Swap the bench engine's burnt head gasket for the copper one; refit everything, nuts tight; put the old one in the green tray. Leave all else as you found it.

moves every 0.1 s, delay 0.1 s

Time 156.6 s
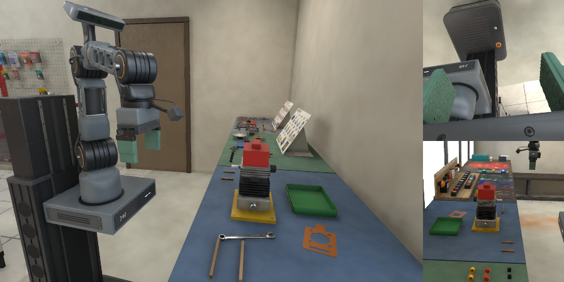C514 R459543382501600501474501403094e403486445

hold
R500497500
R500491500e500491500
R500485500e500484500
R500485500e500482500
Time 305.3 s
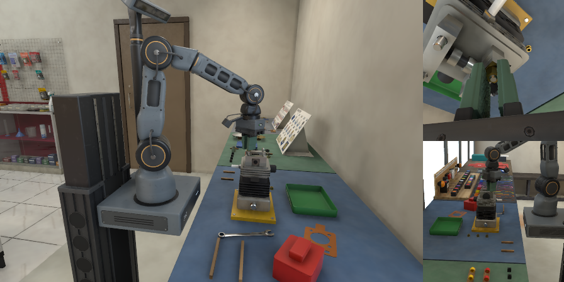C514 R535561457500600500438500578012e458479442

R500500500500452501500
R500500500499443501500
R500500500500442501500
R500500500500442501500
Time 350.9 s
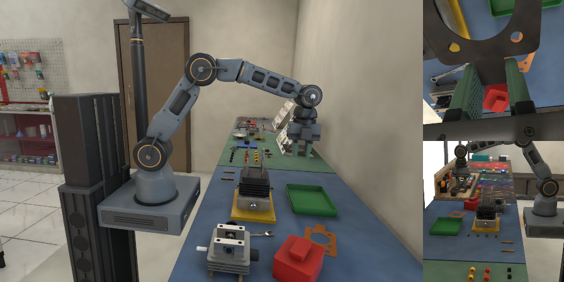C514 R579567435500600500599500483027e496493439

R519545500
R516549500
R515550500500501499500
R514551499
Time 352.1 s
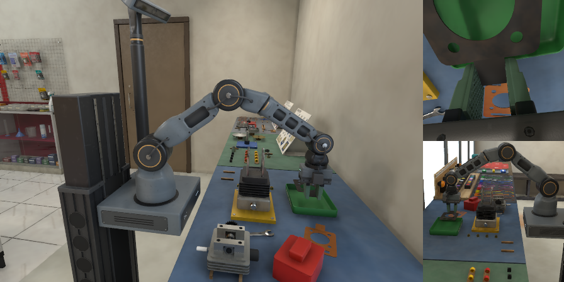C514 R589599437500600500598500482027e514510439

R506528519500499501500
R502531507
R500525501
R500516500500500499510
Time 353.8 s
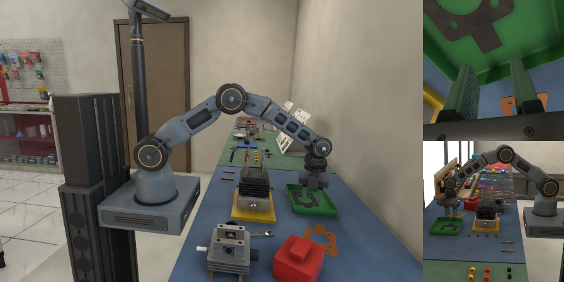C514 R590602437500600500581500441044e515512439

R496500480500551500500
R496501479500552500509
R495501479500552500500
R495501479500552500506
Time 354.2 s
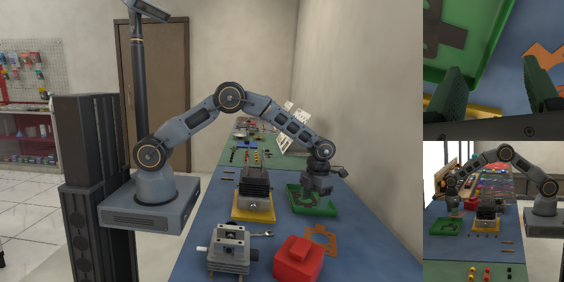C514 R588602428500600500509500400066e514511435

R496502479499552500500
R496502479499552500506
R495502479500552499500
R495502479500552499507
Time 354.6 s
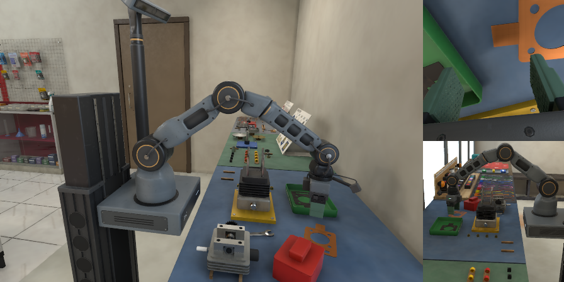C514 R586603420500600500445500417074e513511431

R496502479500552500500
R496503479500552500506
R496502479499553500500
R495502479499553500507
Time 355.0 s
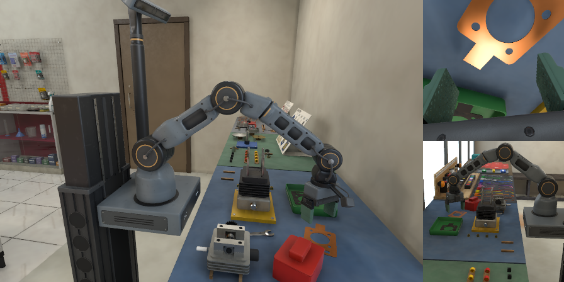C514 R584604410499600500401499489091e513511427

R495502479500552499500
R496502480500548499500
R497501487500531500500
hold
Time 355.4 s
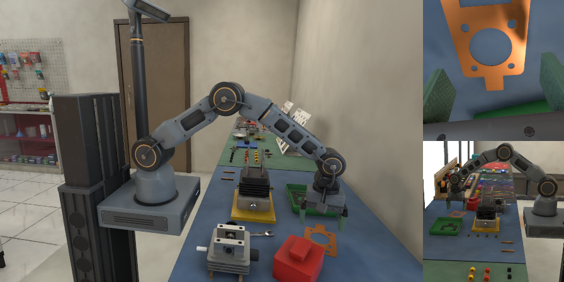C514 R583605403500600500409500543094e512511423

hold
hold
R500512498
R500523496
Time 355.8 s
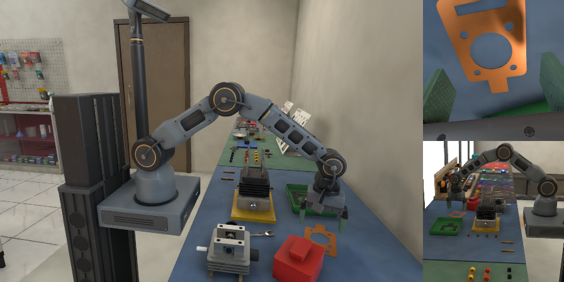C514 R582606403500600500410500544094e513512423

R500524496
R500518497
R500513499
R500511499
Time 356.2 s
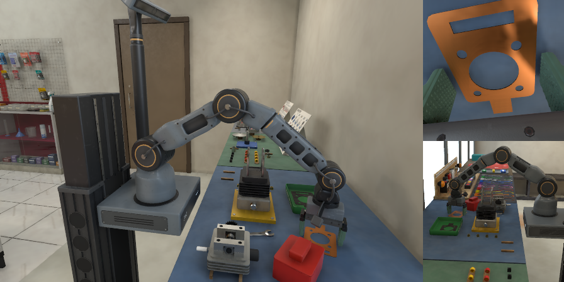C514 R582615401500600500410500543093e516517422

R500506500
hold
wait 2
R499504500
R499503500499500500497
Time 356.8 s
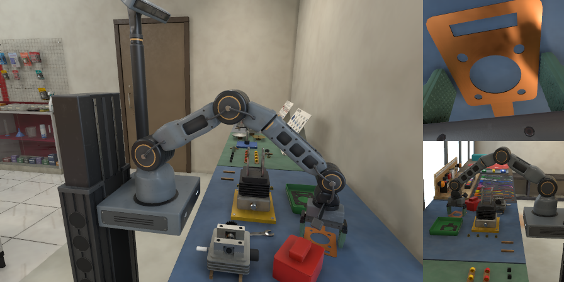C514 R583615401500600501410500543094e516517421

hold
hold
hold
R500503500499500500497
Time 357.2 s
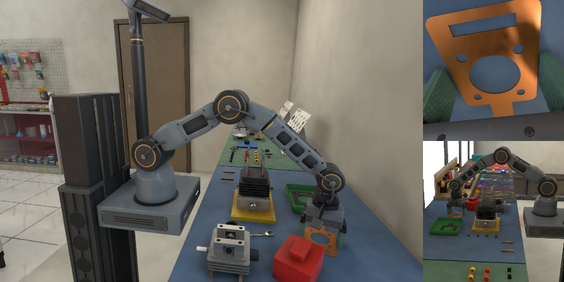C514 R582615401500600500410500543091e515517421

R500503500
R500503500499500500497
hold
R500503500500500500497
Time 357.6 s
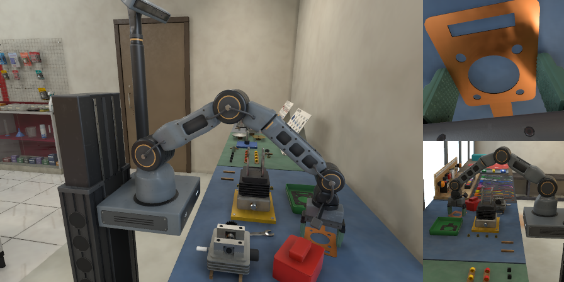C514 R582615401500600500410500543087e515517422

hold
R500503500
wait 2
R499500500
R499497500
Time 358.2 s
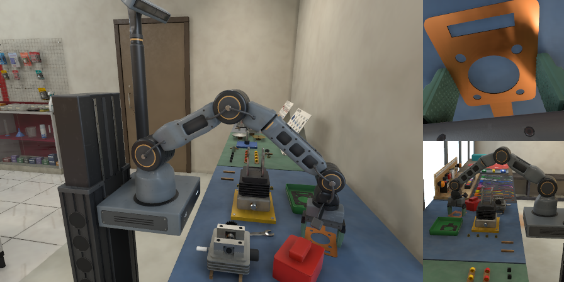C514 R582615401500600501410500543086e515517421

R500494500
R500493500
R500495500
hold
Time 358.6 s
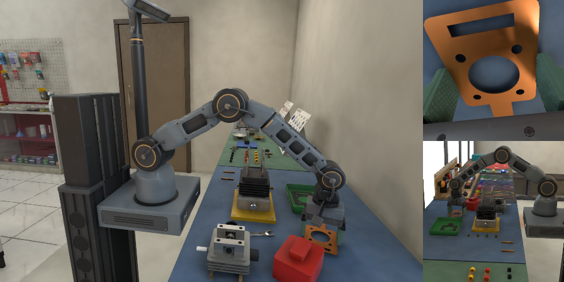C514 R582613401500600500410500543086e515515422

hold
hold
R497488501500490500500
R494477501500480500500
R492471501500476500497
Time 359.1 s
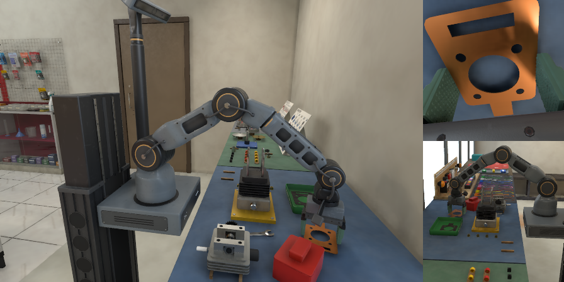C514 R582609402500600500406500534084e513512422

R491472501500476501500
R492472502500476501500
R492472502500476500500
R491473502500476500497
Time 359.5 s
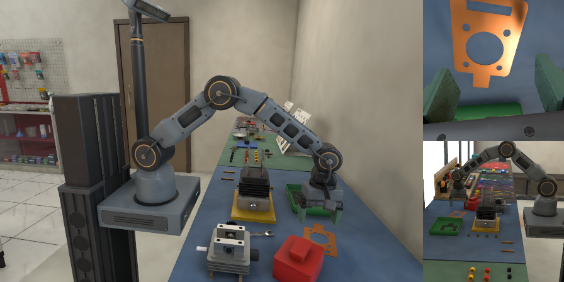C514 R578597402500600500400500499081e507504424

R492478502500480501500
R496488502500489501497
R499497501500497500500
R500501500500500500497
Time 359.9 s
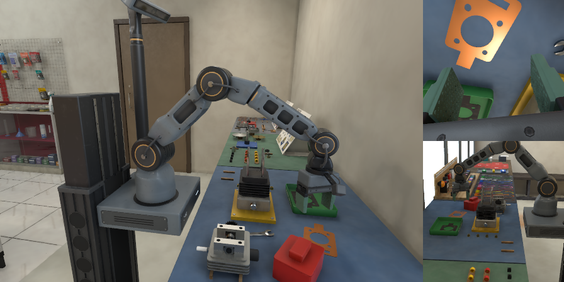C514 R576590403500600500403500476075e503501425

R500500500500500500500
R500500500500500500497
hold
R500500500500500500497
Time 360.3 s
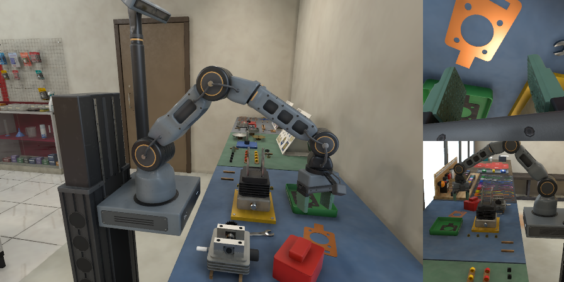C514 R576590403500600500403500476069e503501425

hold
R500500500500500500497
hold
R500500500500500500497
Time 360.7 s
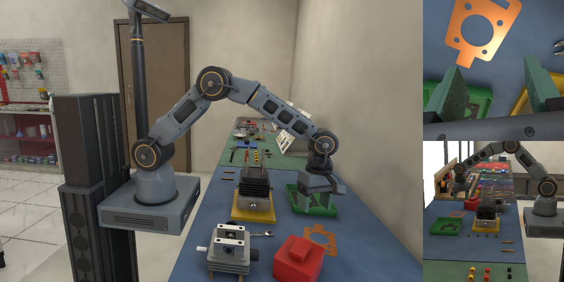C514 R576590403500600500403500476063e503501425

hold
R500500500500500500497
hold
R500500500500500500497
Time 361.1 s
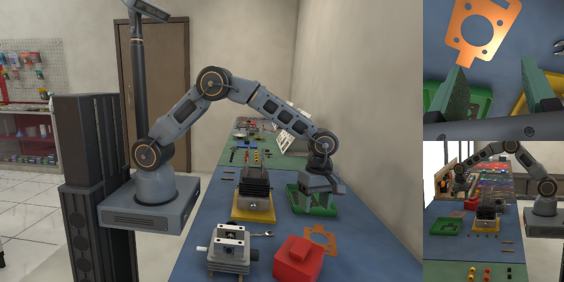C514 R576590403500600500403500476057e503501425

hold
R500500500500500500497
hold
R500500500500500500497
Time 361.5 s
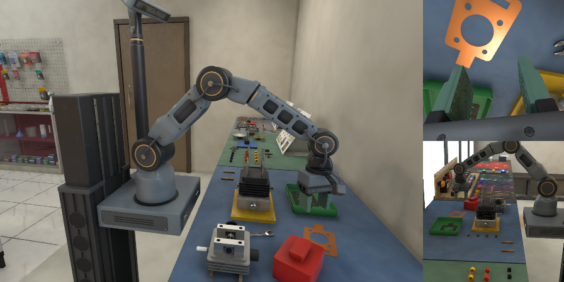C514 R576590403500600500403500476051e503501425

hold
R500500500500500500497
hold
R500500500500500500497
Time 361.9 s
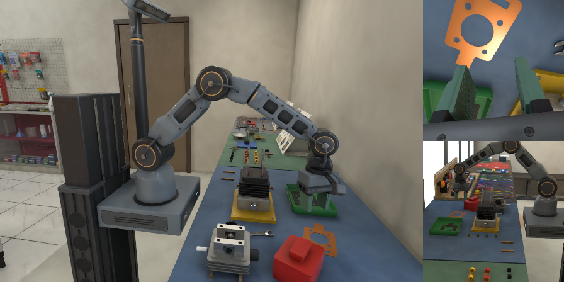C514 R576590403500600500403500476045e503501425

hold
R500500500500500500497
hold
R500500500500500500497
